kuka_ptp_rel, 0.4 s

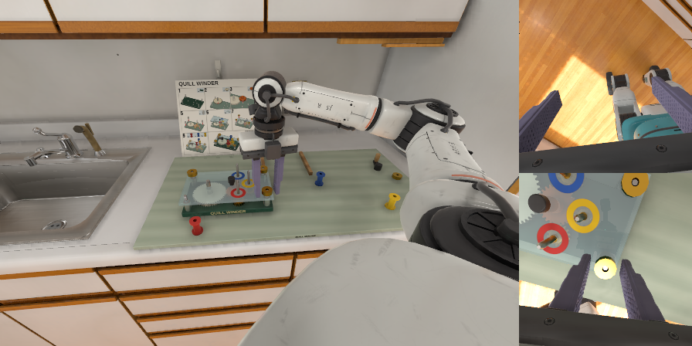R joints 87 82 -76 109 -87 100 65, 385 -427 81, 0 0 -100, -60 -80 0, 42. L joints 142 48 -105 117 131 -97 67, 319 192 244, 0 0 -100, 0 -100 0, 128. Torso joints 383. Base. Head -51 35. Camera 125 -69 445, 51 -64 -57, -78 -62 0

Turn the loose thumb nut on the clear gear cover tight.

R: PTP_REL {A1 -2.07, A2 -0.08, A3 2.24, A4 -0.08, A5 -0.11, A6 0.27, A7 -47.17}
